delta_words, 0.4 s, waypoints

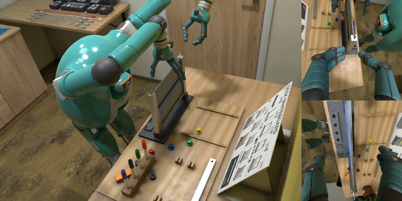R -29 718 980, 6 99 -8, 88 -9 -47, 126, tips 0 -74 146, 12 73 147, -12 72 147. L 94 657 1153, -47 78 -42, -80 -16 58, 32, tips 0 25 145, 12 -24 146, -12 -24 146. Base. Camera 980, -9 65 75, 99 14 0

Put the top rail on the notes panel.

R right 4 up 52 near 10 tipright 1 close 30t500516499i500480499m500480499 L right 0 open 1t500500500i500500500m500500500 B500500500
